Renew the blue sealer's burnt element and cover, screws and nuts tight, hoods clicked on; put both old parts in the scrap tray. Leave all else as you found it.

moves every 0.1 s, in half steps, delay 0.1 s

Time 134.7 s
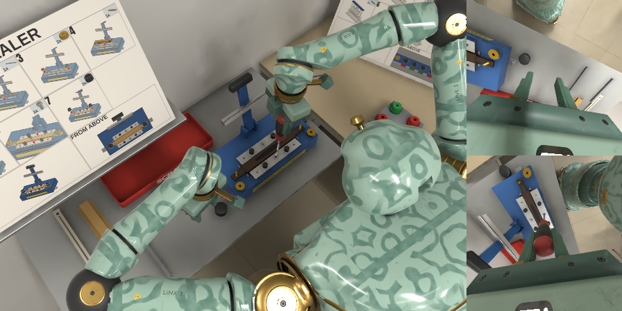C561 R533723396499600500558501419029e603648405 L487746349500600500437500423044e446692290

R500504500500374500500
R500504500500374500500e497516516
R500504500500374500500
R500504500500374500500
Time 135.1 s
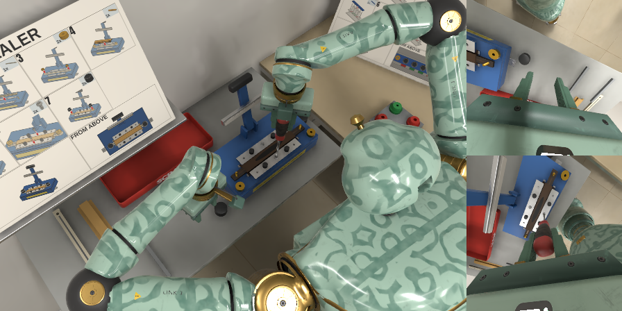C561 R533723396500600500600500494029e602652410 L487746349500600500437500423044e446692290

R500504500500374500500
R500504500498374499500
R500504500498374499500e497512510
R503504500500374500500
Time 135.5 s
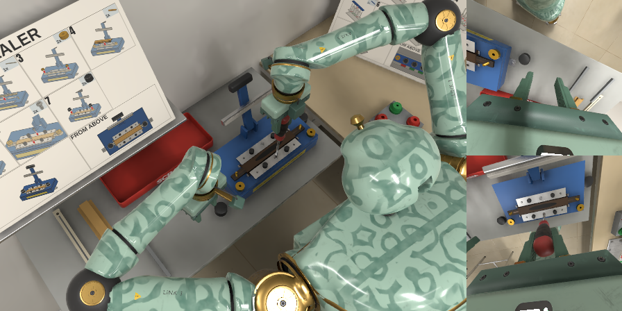C561 R532723396501600500567499574029e601655413 L487746349500600500437500423044e446692290

R503504500500372500500
R503504500500372500500
R501504498498374499500
R501504498500374500500e499506504
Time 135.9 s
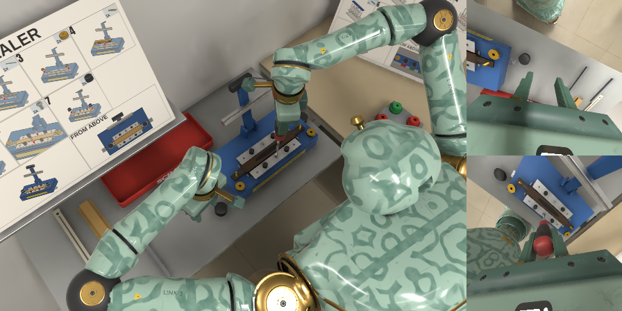C561 R532723395501600501483499599029e601657414 L487746349500600500437500423044e446692290

R503504500500374500500
R503504500500374500500
R503504500500374500500
R503504500500374500500
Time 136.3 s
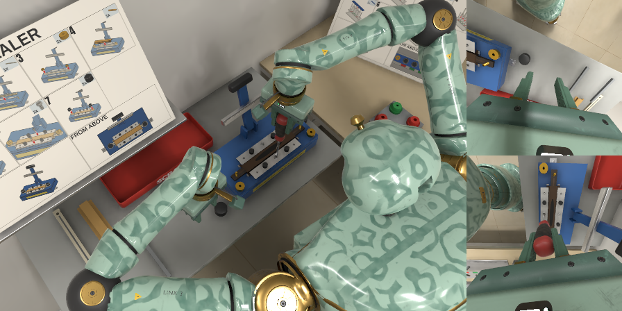C561 R533723395500600502412499548029e602659416 L487746349500600500437500423044e446692290

R502504501500374500500
R502504501500382497500
R500504500500424497500
R500504500500468500500
